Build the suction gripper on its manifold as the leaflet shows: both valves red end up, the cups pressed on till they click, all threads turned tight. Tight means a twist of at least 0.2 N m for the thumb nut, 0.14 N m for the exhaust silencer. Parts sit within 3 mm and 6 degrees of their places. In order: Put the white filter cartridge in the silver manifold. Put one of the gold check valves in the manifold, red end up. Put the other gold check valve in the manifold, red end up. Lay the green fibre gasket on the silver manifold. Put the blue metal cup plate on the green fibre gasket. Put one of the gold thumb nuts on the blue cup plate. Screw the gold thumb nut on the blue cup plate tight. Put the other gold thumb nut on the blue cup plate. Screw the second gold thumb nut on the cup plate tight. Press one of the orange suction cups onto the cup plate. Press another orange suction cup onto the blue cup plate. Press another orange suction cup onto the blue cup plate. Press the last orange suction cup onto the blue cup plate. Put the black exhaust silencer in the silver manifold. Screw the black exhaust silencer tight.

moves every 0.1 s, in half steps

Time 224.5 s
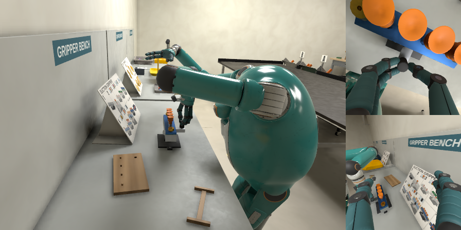C520 R481537581459513410409497541126t500425646i512574647m488574647e562573616 L516602516488599499460496592015t500517645i512484646m488486646e497537447

L504498500495530523500i500507498e509474523
L502500500492534521500
L502500500487558512500
L500500500480584502500
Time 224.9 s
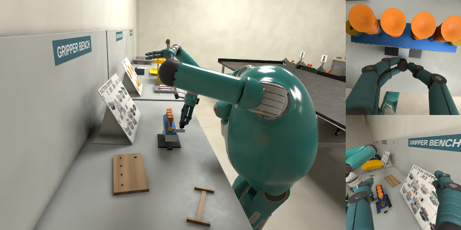C520 R481537581459513410409497541126t500425646i512574647m488574647e562574616 L517602516476597498496501600015t500517645i512484647m488486646e499533451

L500500500476596499500
L500500500474598499500
L500500500474600499500
L500500498473600497500
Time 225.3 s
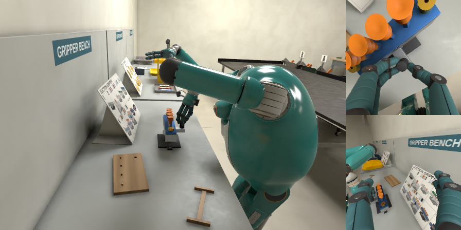C520 R481537581459513410409497541126t500425646i512574647m488574647e562574616 L517602516476597498564517575015t500516644i512483647m488485647e499531451

L498500498475598497500t500492497i500510496m500507497
L498500498476598499500
L498500498474600499500
L498500498474600499500
